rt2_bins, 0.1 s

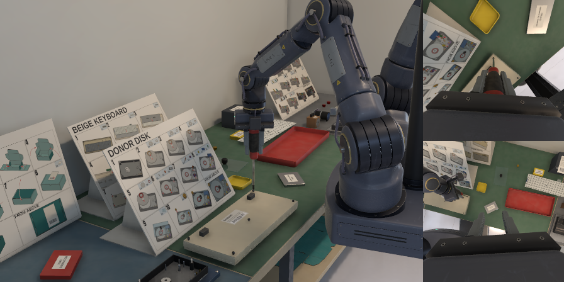R 328 -328 463, 39 5 -92, 15 -99 1, 38. L 425 -102 171, 0 0 -100, -92 -40 0, 29. Base. Camera -45 1360 754, 36 -87 -34, -93 -37 -2

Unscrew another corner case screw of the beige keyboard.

0 128 128 128 128 128 128 166 129 129 128 127 128 83 254 128 128 128
